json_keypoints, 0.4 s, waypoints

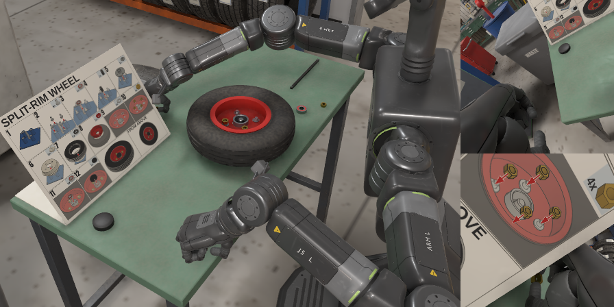R 710 -180 22, -4 -22 -97, 98 -18 0, 5, tips 18 32 106, 18 61 108, 7 44 65, -10 41 58, -21 41 52. L 374 421 169, 0 0 -100, -100 0 0, 9, tips 18 -30 106, 18 -65 108, 6 -43 74, -10 -40 66, -22 -39 59. Base. Camera 184 972 940, 18 -73 -66, -97 -24 0
{"right": {"points": [714.7, -152.6, 138.6, 697.8, -177.3, 21.7, 722.5, -181.8, 21.8], "thumb": [18.0, 32.4, 106.0], "index": [18.1, 60.5, 107.5], "middle": [6.5, 44.4, 65.2], "ring": [-9.6, 40.7, 58.3], "little": [-21.3, 41.0, 52.4]}, "left": {"points": [374.1, 421.0, 288.8, 358.9, 421.1, 168.9, 388.3, 421.1, 168.8], "thumb": [17.6, -29.5, 106.2], "index": [17.9, -64.6, 107.7], "middle": [6.4, -43.3, 74.0], "ring": [-9.9, -40.5, 66.1], "little": [-21.5, -38.7, 59.3]}, "base": [0.0, 0.0, 0.000]}

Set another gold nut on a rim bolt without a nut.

{"right": {"points": [668.8, -150.2, 213.4, 655.1, -177.2, 96.7, 677.7, -178.8, 96.6], "thumb": [17.0, 32.4, 105.9], "index": [18.7, 57.1, 106.0], "middle": [6.5, 43.6, 66.8], "ring": [-10.3, 41.8, 59.6], "little": [-21.5, 40.2, 54.3]}, "left": {"points": [373.2, 421.3, 288.9, 358.1, 421.4, 169.0, 387.7, 421.4, 168.9], "thumb": [17.5, -29.9, 106.3], "index": [17.9, -63.7, 107.7], "middle": [6.4, -43.3, 74.2], "ring": [-9.9, -40.3, 65.6], "little": [-21.5, -39.0, 58.7]}, "base": [0.1, -0.2, 0.000]}
